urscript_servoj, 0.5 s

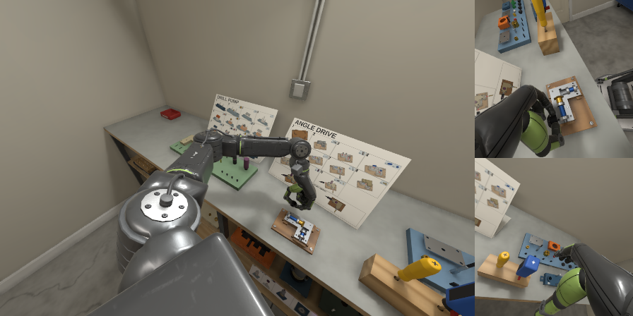R joints 92 52 -64 121 -110 99 -117, 457 -192 314, 0 0 -100, 100 0 0, 96, tips 15 -12 123, 21 106 124, 4 106 125, -13 107 122, -28 104 102. L joints 66 53 -72 92 98 -77 -22, 435 229 79, -39 12 -91, -43 86 29, 7, tips 17 -29 107, 18 -57 109, 7 -44 66, -10 -42 58, -21 -41 53. Torso joints 457. Base. Head 55 40. Camera 73 70 596, 44 63 -64, 82 -57 0
servoj([1.6017, 0.8992, -1.1096, 2.1041, -1.9114, 1.7194, -2.0492]) # right
rq_move(0) # right
set_thumb([0.015, -0.012, 0.123]) # right
set_index([0.021, 0.106, 0.124]) # right
set_middle([0.004, 0.106, 0.125]) # right
set_ring([-0.013, 0.107, 0.122]) # right
set_little([-0.028, 0.104, 0.102]) # right
servoj([1.1506, 0.9313, -1.2619, 1.6126, 1.7071, -1.3363, -0.3755]) # left
rq_move(237) # left
set_thumb([0.017, -0.029, 0.107]) # left
set_index([0.018, -0.057, 0.109]) # left
set_middle([0.007, -0.044, 0.066]) # left
set_ring([-0.010, -0.042, 0.058]) # left
set_little([-0.021, -0.041, 0.053]) # left
set_torso([0.457])
set_base([0.000, 0.000, 0.0000])
set_head([0.9627, 0.6966])

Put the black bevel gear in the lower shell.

servoj([1.6019, 0.8995, -1.1090, 2.1048, -1.9104, 1.7196, -2.0491]) # right
servoj([0.9814, 0.7989, -1.1706, 1.4663, 1.9455, -1.2567, -0.6301]) # left
rq_move(255) # left
set_thumb([0.017, -0.031, 0.106]) # left
set_index([0.019, -0.051, 0.106]) # left
set_little([-0.021, -0.041, 0.052]) # left
set_base([0.000, 0.000, -0.0002])
set_head([0.9616, 0.6966])
